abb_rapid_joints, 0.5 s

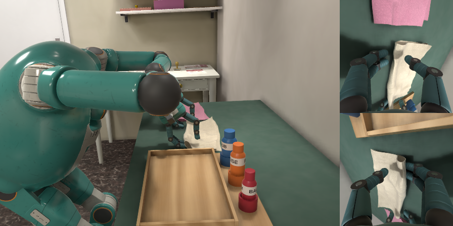R joints 110 54 -80 132 57 -91 -76, 468 -73 810, 49 0 -87, -87 -1 -49, 35, tips 0 -26 146, 12 25 146, -12 25 147. L joints 98 61 -68 136 -127 94 96, 468 116 807, 50 0 -87, 87 0 50, 35, tips 0 27 145, 12 -26 147, -12 -25 146. Torso joints 350. Base. Camera 419 -942 1196, -1 95 -32, 100 0 -4
T_ROB_R: MoveAbsJ [110.2,53.7,-79.6,132.0,56.7,-91.2,-76.0], vmax, fine, tool0;
T_ROB_R: g_MoveTo 34.5;
T_ROB_R: Set_thumb [0.0,-26.5,145.7];
T_ROB_R: Set_index [11.5,25.2,146.5];
T_ROB_R: Set_middle [-11.5,25.0,146.5];
T_ROB_L: MoveAbsJ [97.8,60.6,-68.2,136.3,-126.9,94.2,96.1], vmax, fine, tool0;
T_ROB_L: g_MoveTo 35.0;
T_ROB_L: Set_thumb [0.0,26.8,145.1];
T_ROB_L: Set_index [11.5,-25.6,146.6];
T_ROB_L: Set_middle [-11.5,-25.0,146.4];
Set_torso [350.2];
Set_base [0.0,0.0,0.0];

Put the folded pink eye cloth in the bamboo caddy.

T_ROB_R: MoveAbsJ [115.7,51.0,-74.7,128.8,68.3,-93.9,-77.7], vmax, fine, tool0;
T_ROB_R: g_MoveTo 29.6;
T_ROB_R: Set_thumb [0.0,-23.7,145.6];
T_ROB_R: Set_index [11.5,23.8,146.5];
T_ROB_R: Set_middle [-11.5,22.8,146.5];
T_ROB_L: MoveAbsJ [102.1,67.2,-62.3,137.3,-113.2,94.0,92.5], vmax, fine, tool0;
T_ROB_L: g_MoveTo 31.0;
T_ROB_L: Set_thumb [0.0,24.8,145.1];
T_ROB_L: Set_index [11.5,-22.9,146.6];
T_ROB_L: Set_middle [-11.5,-23.1,146.4];
Set_base [0.1,0.1,0.0];
